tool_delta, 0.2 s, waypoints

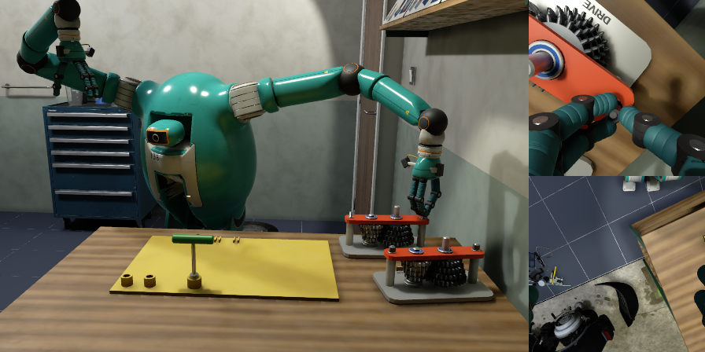R -562 105 1424, 0 100 0, 90 0 -44, 126, tips 0 -75 146, 12 74 147, -12 74 147. L 428 393 1203, 0 100 0, 84 0 54, 1, tips 0 10 145, 12 -8 146, -12 -7 146. Base. Camera 507, 0 24 97, 100 -1 0

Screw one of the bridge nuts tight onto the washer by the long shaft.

R500500500500500500500 L498499500499500606499t500493497i500506498m500506498 B500500500
